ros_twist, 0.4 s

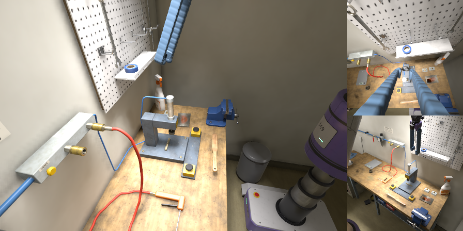R 885 62 522, 34 15 -93, -18 -96 -22, 39. Camera 685 735 761, 19 -77 -61, -97 -22 -3

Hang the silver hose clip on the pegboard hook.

twist: {linear: {x: 0.119, y: -0.105, z: 0.129}, angular: {x: -0.47, y: -0.30, z: 0.36}}
gripper: {position: 0.037}
